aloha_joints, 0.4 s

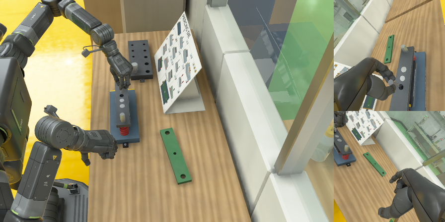R joints 89 69 -43 122 95 -95 28, 368 -270 321, -1 0 -100, 91 42 -1, 49, tips 15 3 124, 15 90 125, 6 43 74, -10 40 66, -22 39 60. L joints 119 62 -114 117 101 -48 0, 430 189 171, 0 0 -100, -61 79 0, 9, tips 15 -33 124, 24 -55 126, 7 -58 125, -10 -42 56, -22 -42 51. Torso joints 293. Base. Camera 476 -871 1163, 10 67 -74, 99 -13 1
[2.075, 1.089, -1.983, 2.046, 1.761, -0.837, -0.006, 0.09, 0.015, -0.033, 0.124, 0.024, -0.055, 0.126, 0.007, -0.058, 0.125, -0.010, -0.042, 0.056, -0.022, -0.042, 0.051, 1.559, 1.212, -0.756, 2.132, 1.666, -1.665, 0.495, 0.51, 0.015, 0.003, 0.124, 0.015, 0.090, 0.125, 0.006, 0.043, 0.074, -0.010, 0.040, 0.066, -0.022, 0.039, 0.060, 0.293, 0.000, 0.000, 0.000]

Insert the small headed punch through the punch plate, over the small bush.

[2.071, 1.091, -1.985, 2.048, 1.756, -0.832, -0.008, 0.00, 0.017, -0.046, 0.120, 0.023, -0.048, 0.122, 0.006, -0.051, 0.122, -0.011, -0.042, 0.057, -0.021, -0.042, 0.051, 1.559, 1.213, -0.756, 2.132, 1.666, -1.665, 0.495, 0.51, 0.015, 0.003, 0.124, 0.015, 0.091, 0.125, 0.006, 0.043, 0.074, -0.010, 0.040, 0.065, -0.021, 0.039, 0.060, 0.293, 0.000, 0.000, 0.000]
